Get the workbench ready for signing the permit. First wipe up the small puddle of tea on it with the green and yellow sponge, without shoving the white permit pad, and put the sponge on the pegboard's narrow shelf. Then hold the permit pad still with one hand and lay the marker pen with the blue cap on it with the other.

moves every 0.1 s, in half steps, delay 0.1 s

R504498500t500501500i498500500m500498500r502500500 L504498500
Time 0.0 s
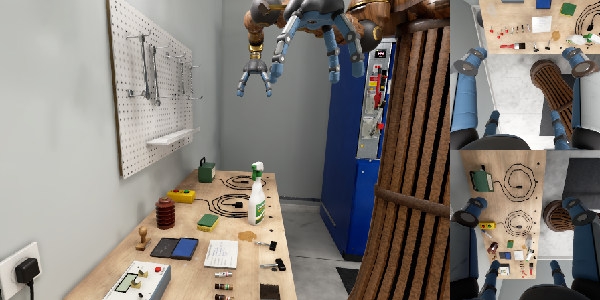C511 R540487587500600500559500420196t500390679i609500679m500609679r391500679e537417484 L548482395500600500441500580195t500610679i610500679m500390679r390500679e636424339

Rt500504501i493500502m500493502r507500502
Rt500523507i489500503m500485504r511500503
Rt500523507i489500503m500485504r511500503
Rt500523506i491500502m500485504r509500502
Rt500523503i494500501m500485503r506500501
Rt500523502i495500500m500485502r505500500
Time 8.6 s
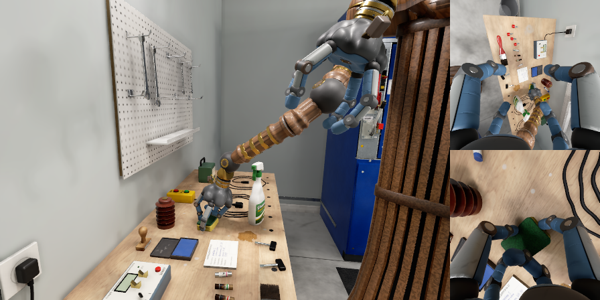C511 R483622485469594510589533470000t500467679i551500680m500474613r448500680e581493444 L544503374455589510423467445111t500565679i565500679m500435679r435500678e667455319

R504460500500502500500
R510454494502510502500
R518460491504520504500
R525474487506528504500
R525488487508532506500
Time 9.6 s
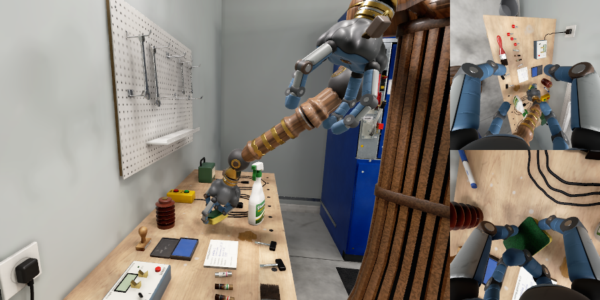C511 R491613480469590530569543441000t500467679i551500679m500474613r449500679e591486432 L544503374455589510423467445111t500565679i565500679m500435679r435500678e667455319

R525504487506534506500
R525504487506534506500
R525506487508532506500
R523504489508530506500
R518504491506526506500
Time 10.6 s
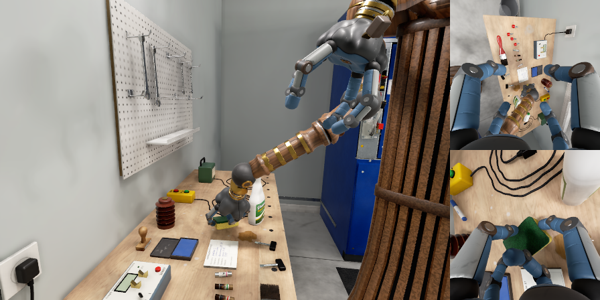C511 R501616474480583551531555422000t500467679i551500679m500474613r449500679e602497434 L544503374455589510423467445111t500565679i565500679m500435679r435500678e667455319

hold
R502518502
R502538502
R504538504
R510526500
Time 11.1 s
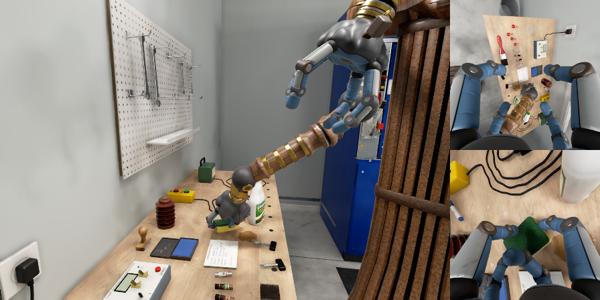C511 R501620474480583551530555422000t500467679i551500679m500474613r449500679e601500437 L544503374455589510423467445111t500565679i565500679m500435679r435500678e667455319

R522514495
R532504494
R538500492
R541500490
R541500490
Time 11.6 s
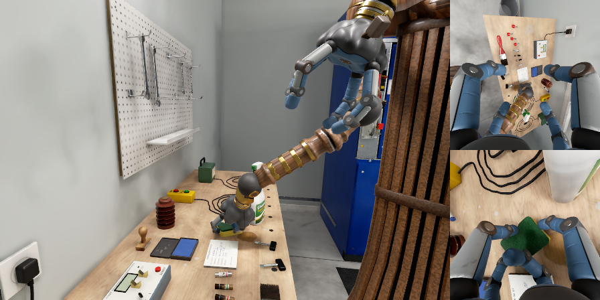C511 R507624473479583551530555422000t500466679i550499679m500474613r449499679e605502436 L544503374455589510423467445111t500565679i565500679m500435679r435500678e667455319

R541502490
R539502490
R541500490
R540500492
R540502492
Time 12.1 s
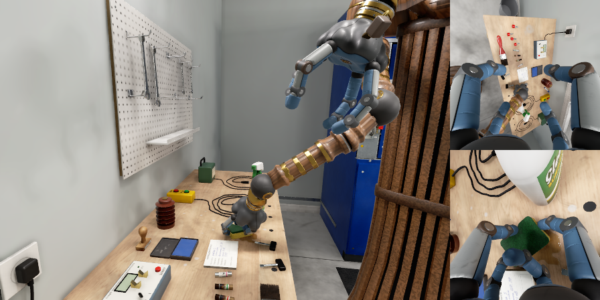C511 R517624470479583551531555422000t500466679i550499679m500474613r449499679e615501431 L544503374455589510423467445111t500565679i565500679m500435679r435500678e667455319

R540502492
R540500492
R541502490
R537502488
R521500483
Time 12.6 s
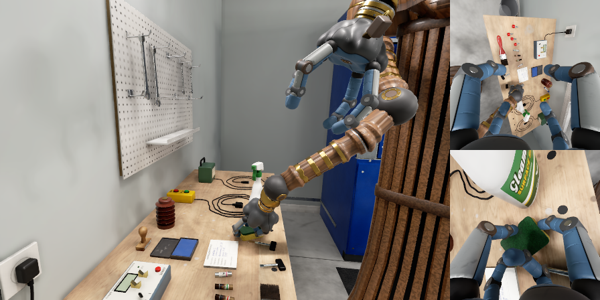C511 R527624467479583551530555422000t500466679i550499679m500474613r449499679e624500428 L544503374455589510423467445111t500565679i565500679m500435679r435500678e667455319

R503500480
R485502489
R472502501
R464500508
R461500512
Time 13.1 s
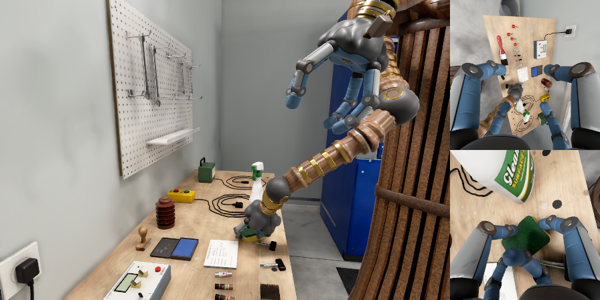C511 R526624463480583552530555423000t500467679i551500679m500474613r450500679e623500428 L545503374455589510423467445111t500565679i565500679m500435679r435500678e667455319

R463500514
R463500514
R463502514
R463502516
R463500516
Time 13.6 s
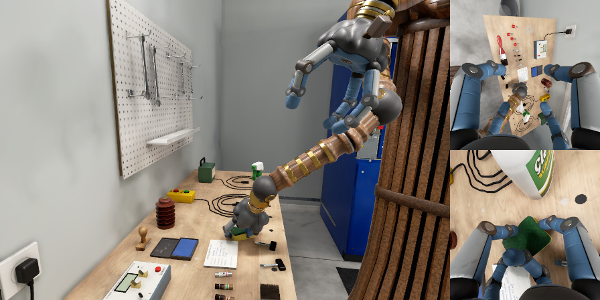C511 R516624466480583552530555422000t500467679i551500679m500474613r450500679e613501432 L544503374455589510423467445111t500565679i565500679m500435679r435500678e667455319

R461500516i495500499r504500500
R461502514i496500500r503500500
R463498514
R471486513i495500499r502500500
R478468509i495500499
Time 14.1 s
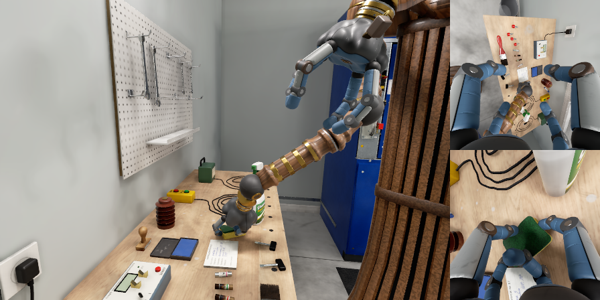C511 R506623469480583552531555422000t500467679i551500680m500474613r451500679e604501436 L544503374455589510423467445111t500565679i565500679m500435679r435500678e667455319

R476442505i496500499r502500499
R472422503
R464418498
R456424498
R462442498
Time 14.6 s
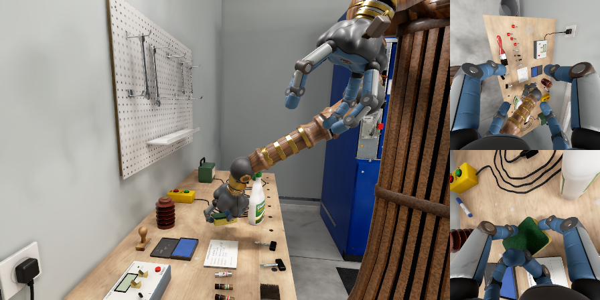C511 R498608470480584551531555422000t500467679i551501680m500474613r450501679e601492430 L544503374455589510423467445111t500565679i565500679m500435679r435500678e667455319

R474462499
R488480501
hold
R502498502
hold
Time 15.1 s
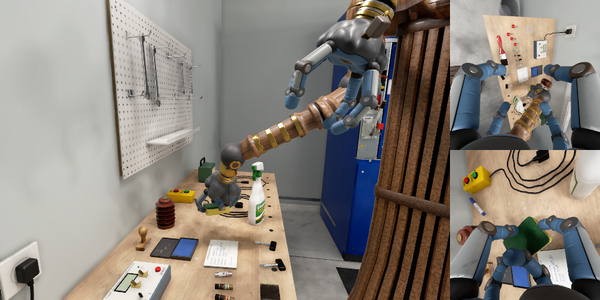C511 R492599469480584551531555422000t500467679i551501680m500474613r450501679e597487429 L544503374455589510423467445111t500565679i565500679m500435679r435500678e667455319

R502496504 Lt500497500i497500500m500503500r502500500
R503484520500498500500 Lt500492500i492500500m500508500r508500500
R502468538500494500500 Lt500488500i488500500m500512500r512500500
R499448558500492500500 Lt500488500i488500500m500512500r512500500
R501434572500492500500 Lt500488500i488500500m500512500r512500500
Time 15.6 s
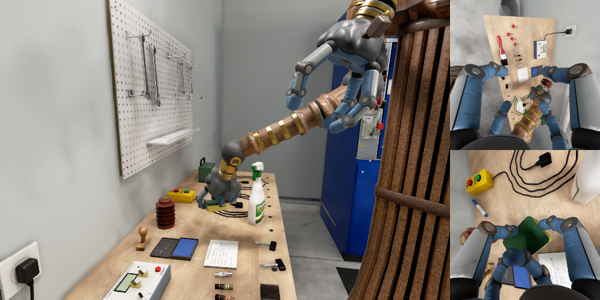C511 R492596473479584551532555423000t500467679i551501680m500474613r450501679e598485427 L544503374455589510423467445097t500558679i559500679m500442679r441500679e667455319

R502428580500490500500 Lt500488500i488500500m500512500r511500500
R500426584500488502500 Lt500488500i488500500m500512500r511500500
R496426584502488502500 Lt500488500i488500500m500512500r512500500
R492426584502486500500 Lt500488500i488500500m500512500r512500500
R488426584502482500500 Lt500488500i488500500m500512500r512500500
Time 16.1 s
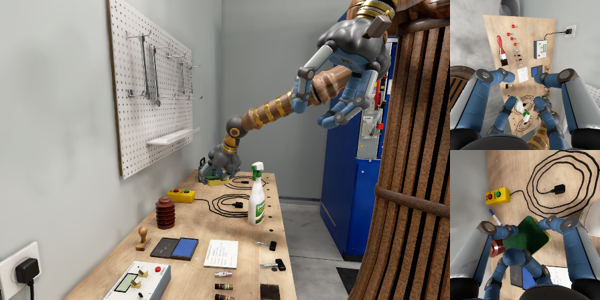C511 R491576494472583548540555427000t500467679i551501680m500474613r450501679e595470421 L544503374455589510423467445059t500538679i540500679m500460679r459500679e667455319

R482426583502480500500e458454508 Lt500495500i488500500m500512500r512500500
R478428583502476500500e459468514 Lt500495500i495500500m500505500r505500500
R472428581502474502500e461484520 Lt500497500i495500500m500505500r505500500
R466428578502470502500 Lt500495498i494500497m500506497r505500497
R460430576502466502500 Lt500499500i498500500m500502500r502500500
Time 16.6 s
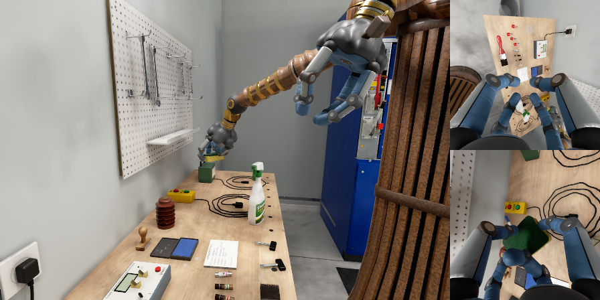C511 R485556516463583542553556437000t500467679i550501680m500474613r450501679e584458423 L544503374455589510423467445034t500526679i527500679m500473679r472500679e667455319

R454434572502464502500 Lr501500500
R449438566502462502500 Lr500500501
R447442562502462504500
R445446557502462504500
R445448557502462504500
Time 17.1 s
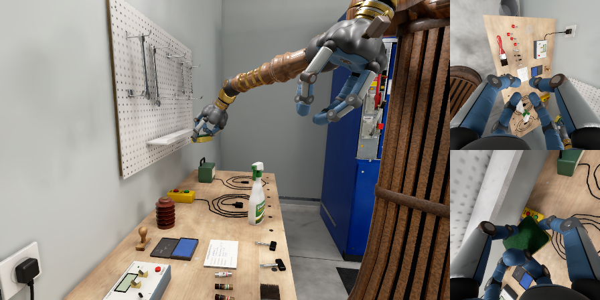C511 R471538534449582528571558459000t500467679i550501680m500474613r450501679e571463435 L544503374455589510423467445031t500525679i525500679m500475679r475500679e667455319

R443448557502462504500e434500573
R429456553500466504500
R418466548500470502500
R412486536500482502500
R417506522500492502500
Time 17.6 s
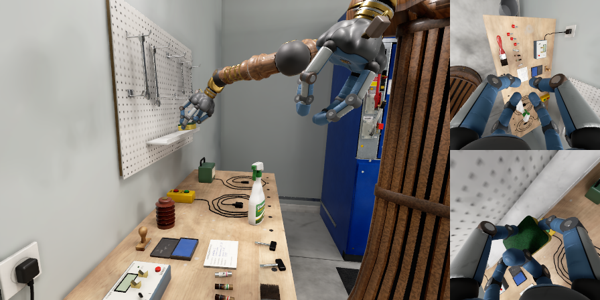C511 R451526548442580511579559486000t500467679i550501680m500474613r450501679e553463457 L544503374455589510423467445031t500525679i525500679m500475679r475500679e667455319

R439526509
R466540502
R488542497
R502536496
R504520498
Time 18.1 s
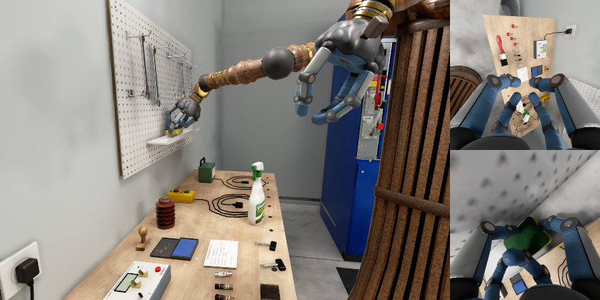C511 R436534552441580508580560489000t500467679i551501680m500474613r450501679e547465469 L544503374455589510423467445031t500525679i525500679m500475679r475500679e667455319

hold
hold
hold
Ri509500500r490499500
R504500498
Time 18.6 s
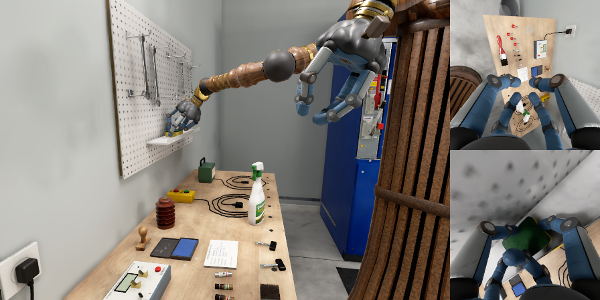C511 R436536552440580509579560488000t500467679i550500679m500474613r450501679e547467469 L544503374455589510423467445031t500525679i525500679m500475679r475500679e667455319

Ri509500500r490500500
Ri509500500r490500500
Ri508500499
hold
hold
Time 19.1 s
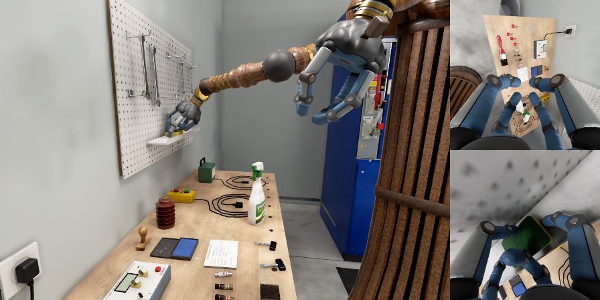C511 R436536552440580509579560488000t500467679i564500679m500474613r435500679e548467469 L544503374455589510423467445031t500525679i525500679m500475679r475500679e667455319

hold
hold
R510476498
R518454497
R536448494
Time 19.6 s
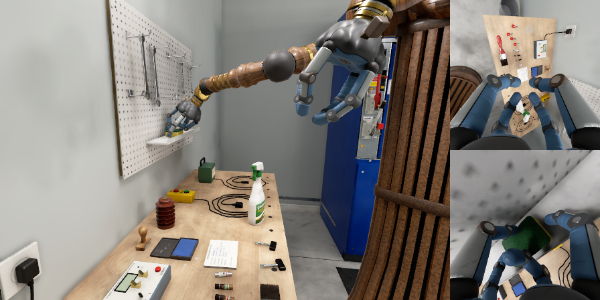C511 R436535552440580509579560488000t500467679i567500679m500474613r433500679e548466468 L544503374455589510423467445031t500525679i525500679m500475679r475500679e667455319

R554454493e514482463
R577472490e524492453
R597490487e535508448
R601500487e539516448
R593502488e536514454
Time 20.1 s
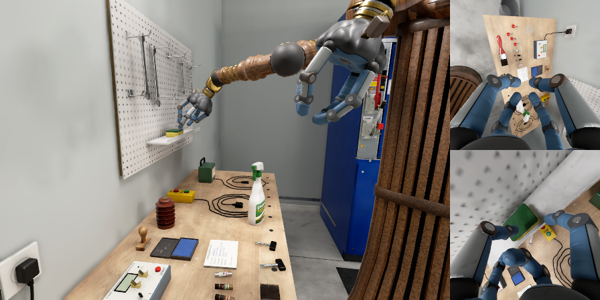C511 R453526549440579509579561488000t500468679i567500679m500474613r433500679e553464457 L544503374455589510423467445031t500525679i525500679m500475679r475500679e667455319

R570500491
R548500494
R526502497
hold
hold
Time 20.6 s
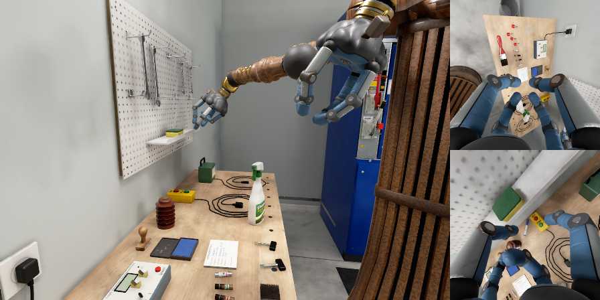C511 R469526547440580509579561488000t500468679i567500679m500474613r433500679e560466449 L544503374455589510423467445031t500525679i525500679m500475679r475500679e667455319

hold
hold
hold
R506496498
hold
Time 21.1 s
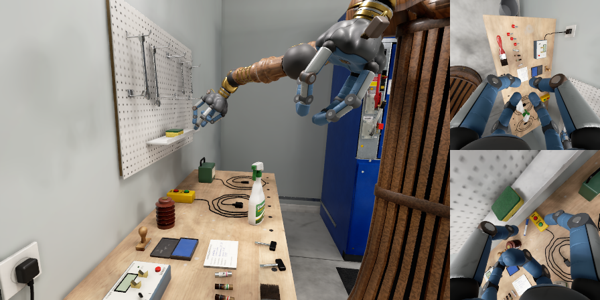C511 R469526547441580509579560488000t500468679i567500679m500474613r433500679e560466449 L544503374455589510423467445031t500525679i525500679m500475679r475500679e667455319

hold
hold
R502500500 L504502500
R504510500e502512496 L504512500e494514504
R504524500e502528496 L504524500e494528504
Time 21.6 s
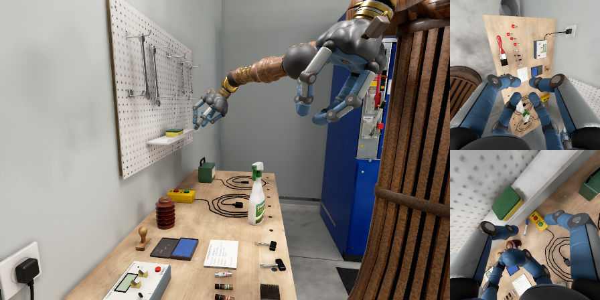C511 R469526547441580509579560488000t500468679i567500679m500474613r433500679e560466449 L544503374455589510423467445031t500525679i525500679m500475679r475500679e667456319

R504538500e502540498 L502538500e494540504
R502548498e504546498 L502548500500500500500e496546504
R502548500e504546498 L504548500e496546504
R504536500e502540498 L504536500e496540502
R506536502e502538498 L504536500e496540502
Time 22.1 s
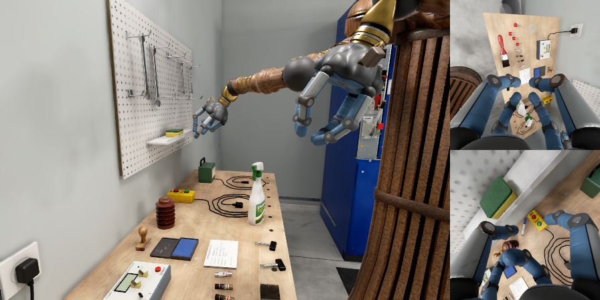C511 R469538546441580509579560488000t500468679i567500679m500474613r433500679e560477449 L544515374455589510423468445031t500525679i525500679m500475679r475500679e667466319

R504534500e502538498 L504534500e496540504
R504532500e500536498 L504532500e494538502
R504534500e500538498 L504536500e494540502
R502538500e500542498 L504540500e496544502
R502542500e502544498 L502542500e496544504
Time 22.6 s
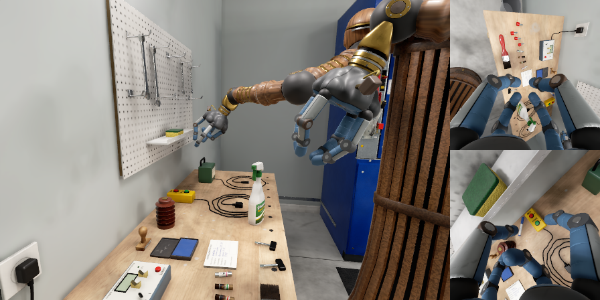C511 R470548547441580509579560488000t500468679i567500679m500474613r433500679e560487449 L544525374455589510423468445031t500525679i525500679m500475679r475500679e667476319

R502538500e502540498 L502538500e496540504
R504532500e502536498 L504532500e496538502
R504524500e500532496 L506524500e494534502
R504512500e500520496 L504512500e494522502
hold
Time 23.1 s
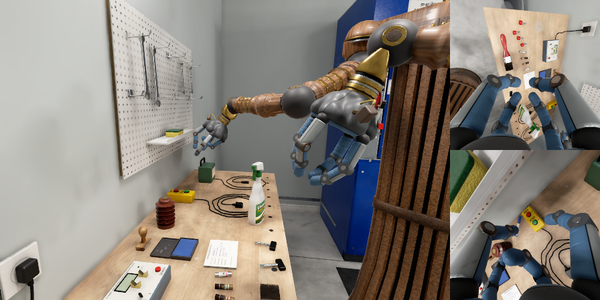C511 R470558547441580509579560488000t500468679i567500679m500474613r433500679e560498449 L544535374455589510423468445031t500525679i525500679m500475679r475500679e667487319

hold
hold
hold
R496516490498502498500t500501500i499500500m500504514r501500500 Lt500498500i498500500m500502500
R491538478496506494500t500507500i493500500m500547565r507500499 Lt500495500i494500500m500506500r504500500
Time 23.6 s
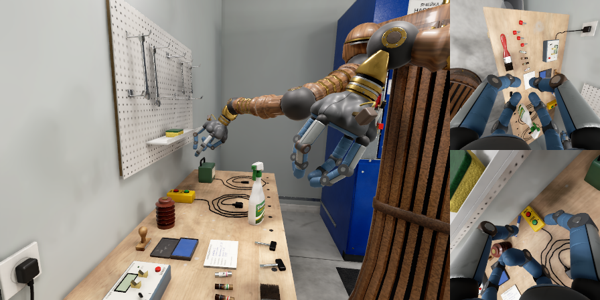C511 R470559547441580509579560488000t500468679i567500679m500474613r433500679e560498449 L544535374455589510423468445031t500525679i525500679m500475679r475500679e667488319

R484558465494508492500t500512500i488500500m500541562r512500499 Lt500495500
R480572457492508490500t500512500i488500500m500537541r512500500 Lt500495500i494500500m500506500r505500500
R476580453493510488500i488500500m500513511r512500500 Lr505500500
R476584451493512486500t500505500i488500500r511500500 Lt500496498i494500497m500506497r505500498
R476584449491512486500t500503500i488500500r512500500 Lt500499500i499500500m500501500r502500500
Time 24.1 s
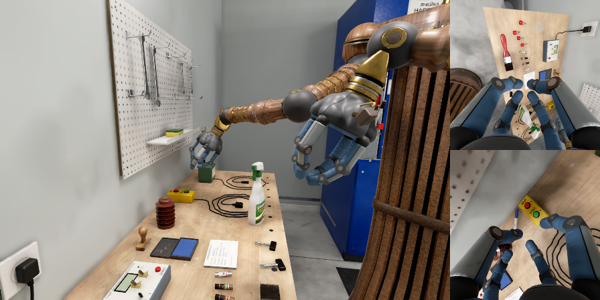C511 R464576537449585508583552479016t500481679i554500679m500516678r446500679e561500448 L544536374455589510423468445018t500519679i519500679m500481679r480500679e667488319

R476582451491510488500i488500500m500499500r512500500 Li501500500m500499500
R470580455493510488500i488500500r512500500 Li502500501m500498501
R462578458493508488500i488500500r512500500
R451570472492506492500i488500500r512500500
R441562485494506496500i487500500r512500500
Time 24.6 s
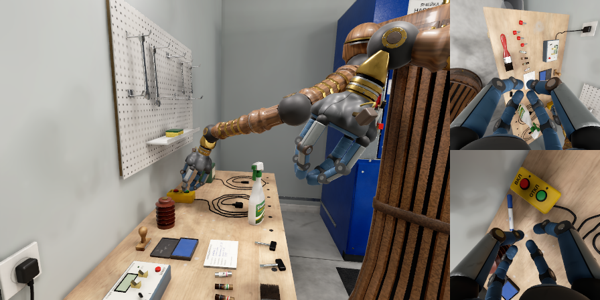C511 R455600523461592505586538467013t500484679i535500679m500516679r464500679e558504454 L544535374455589510423468445016t500518679i518500679m500482679r482500679e667488319

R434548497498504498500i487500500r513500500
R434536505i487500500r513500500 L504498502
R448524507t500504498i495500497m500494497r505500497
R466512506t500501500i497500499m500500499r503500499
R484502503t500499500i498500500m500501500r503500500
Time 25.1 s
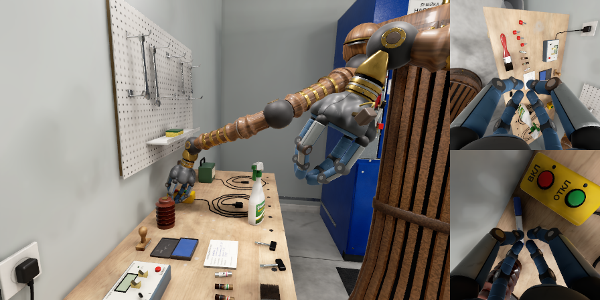C511 R438614522465594505586534463010t500485679i518500679m500515679r482500679e549508474 L544535375455589510423468445016t500518679i518500679m500482679r482500679e667488319

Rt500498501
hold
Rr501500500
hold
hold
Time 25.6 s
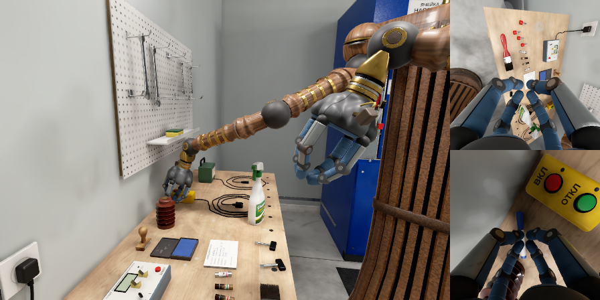C511 R436614522464593505586535463012t500484679i516500679m500515678r484500679e548508477 L544535374455589510423468445016t500518679i518500679m500482679r482500679e667488319

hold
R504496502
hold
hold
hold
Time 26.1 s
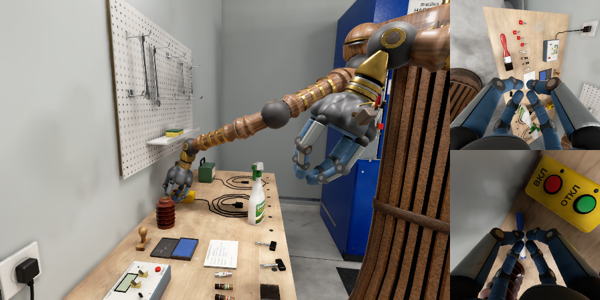C511 R436615523464593505586535463012t500484679i516500679m500515678r484500679e548508477 L544535374455589510423468445016t500518679i518500679m500482679r482500679e667488319

R492502498504496502500
R482510495510492506500
R482518493512492507500
R486522493510494506500
R492522496506496506500
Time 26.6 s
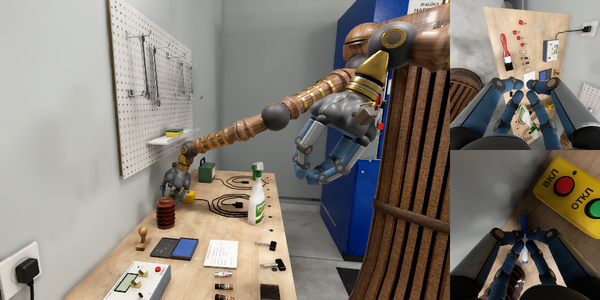C511 R432617522461592508587539469012t500484679i516500679m500515678r484500679e549511479 L544535374455589510423468445016t500518679i518500679m500482679r482500679e667488319

R502520498
R506512500
R506506500500500500500m498501501
R504500500r502505499
Rm497500500
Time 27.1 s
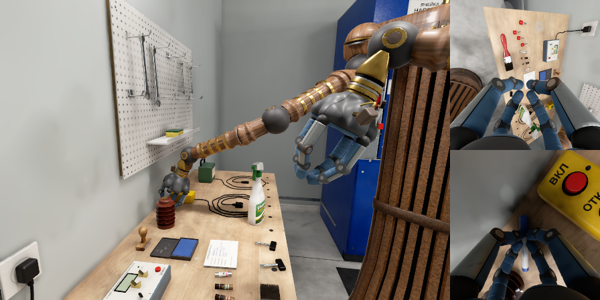C511 R431621522459591510586542472013t500484679i516500679m502516679r483497680e549514482 L544535374455589510423468445016t500518679i518500679m500482679r482500679e667488319

Rt500498500i502499500m497502500r500505499
R504502500r500506499
R506504500m497502500
R514502495500498494500i502499500r501506499
R527502489499494488500m497502501r501507499
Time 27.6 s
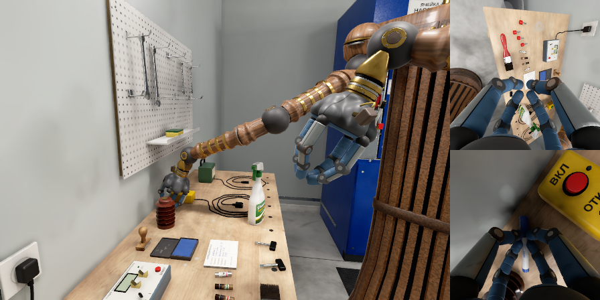C511 R430622522459590510586543472016t500482679i517500679m501517678r482498679e549514482 L544535374455589510423468445016t500518679i518500679m500482679r482500679e667488319

R535502488499490484500i501500500
R543500488499490482500
R551502488499488480500m496502501r502508500
R555502491501488480500
R559502491503488482500i499500500
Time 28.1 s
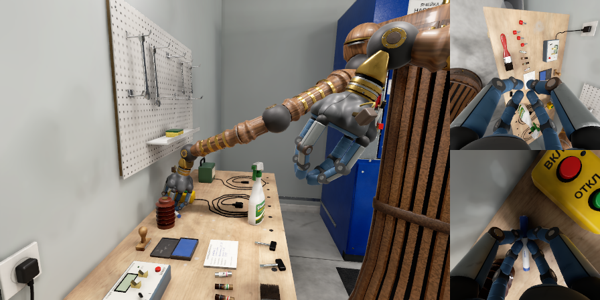C511 R439622518470595506593530479017t500482679i519500679m501518679r481499679e549512479 L544535374455589510423468445016t500518679i518500679m500482679r482500679e667488319

R563504489503488484500m496500500r502507499
R565504489503488488500i498499500
R569504487500490490500m496499500
R569504487500490492500r503507499
R565504489502490494500t500501499i498499499
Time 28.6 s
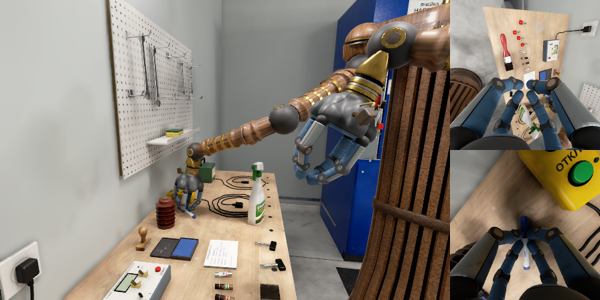C511 R455622516480598505597520490018t500482679i519500680m501519679r482500679e555513467 L544536374455589510423468445016t500518679i518500679m500482679r482500679e667488319

R557504491502492496500i497499499m496499499
R542504492500496496500t500502499m496498499
R524504495500498496500r503507498
R512504499m495498499
Ri497498498
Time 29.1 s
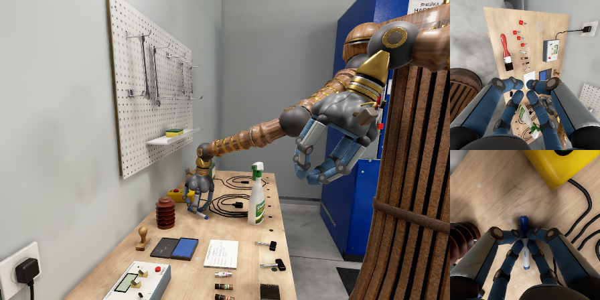C511 R466622513482598505598518496018t500482679i519501680m501519679r482500679e561514458 L544535374455589510423468445016t500518679i518500679m500482679r482500679e667488319

Rm495497499
Rt500499500i500498498m495500499r500507498
R506500500t500492500i507498498m495507499r494507498
R506498500t500485499i514498498m495514498r486506498
R504494500t500484499i517498499m496517499r484505498
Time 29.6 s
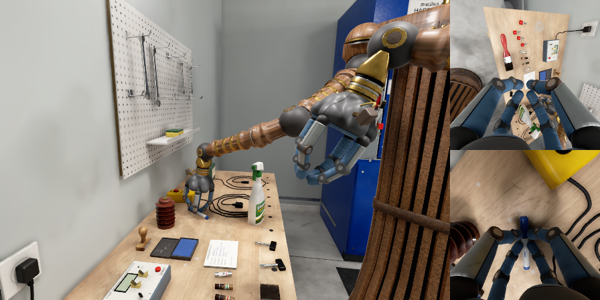C511 R466622513483598506598518496022t500480679i520500678m499521679r479502678e561514458 L544536374455589510423468445016t500518679i518500679m500482679r482500679e667488319

R502488500t500492500i510501501m498515499r486502499
R500480502500498498500i504501502m503505501r495496502
R496478506500496494500t500501501i500501502m504498502r501494503
R485482511499496488500
R481490515499496486500
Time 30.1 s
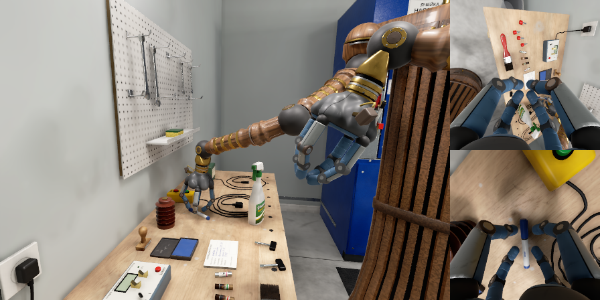C511 R466619514485599505599515498051t500466679i534500679m498536678r464503678e560512458 L544535374455589510423468445016t500518679i518500679m500482679r482500679e667488319

R483494515501496488500
R489496512500496490500
R496496506
hold
hold
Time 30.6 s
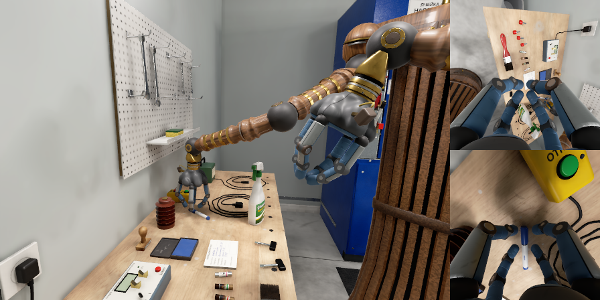C511 R462618517495600505600505501048t500466679i534500679m499533679r467500679e553510469 L544535375455589510423468445016t500518679i518500679m500482679r482500679e667488319

hold
hold
hold
R504498498
hold
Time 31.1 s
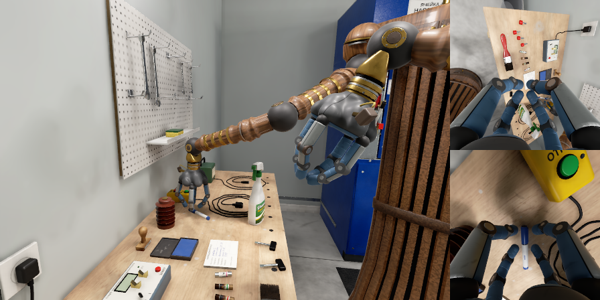C511 R462618517495600505600505501048t500467679i534500679m499533679r467500679e553510469 L544535374455589510423468445016t500518679i518500679m500482679r482500679e667488319

hold
hold
R504506498496498496500
R504514496494498494500
R506522498494498494500
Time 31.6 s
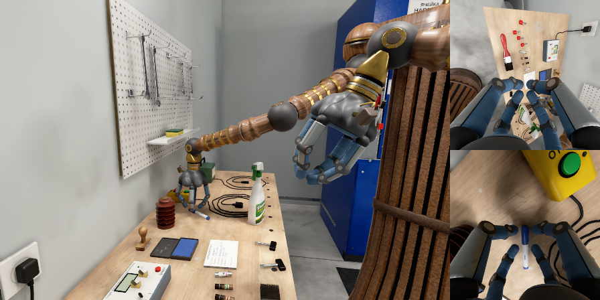C511 R462618516496600504600504502048t500467679i534500679m499533679r467500679e552510470 L544535374455589510423468445016t500518679i518500679m500482679r482500679e667488319

R506524496
R504522498498500500500
R504516498498500500500
R504510500
Ri499501500
